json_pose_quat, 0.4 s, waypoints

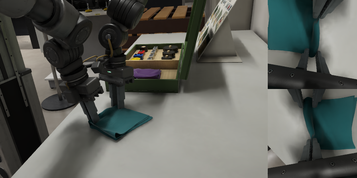R 332 -24 17, 15 12 -98, 99 -7 14, 4. L 352 75 16, 2 -14 -99, -96 27 -5, 21. Base. Camera 730 -460 356, -46 79 -41, 88 47 -9
{"right": {"position": [0.332, -0.024, 0.017], "rotation": [0.008, 0.725, 0.682, 0.097], "gripper": 0.004}, "left": {"position": [0.352, 0.075, 0.016], "rotation": [0.036, 0.602, -0.795, 0.061], "gripper": 0.021}, "base": [0.000, 0.000, 0.000]}

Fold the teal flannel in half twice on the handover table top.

{"right": {"position": [0.332, -0.025, 0.014], "rotation": [0.006, 0.726, 0.682, 0.095], "gripper": 0.000}, "left": {"position": [0.356, 0.074, 0.013], "rotation": [0.035, 0.602, -0.795, 0.065], "gripper": 0.014}}
